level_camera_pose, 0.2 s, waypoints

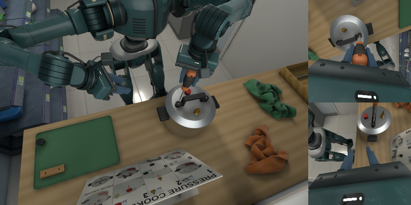R -73 424 317, 60 71 37, 52 1 -85, 39. L 145 409 338, 0 100 0, -96 0 29, 33. Base. Camera 1552, 6 86 51, 100 -7 0
R482606329560571537552501415039 L536602335500600500404500529033 B500500500

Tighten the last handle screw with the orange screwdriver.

L536601335500600500414500449000
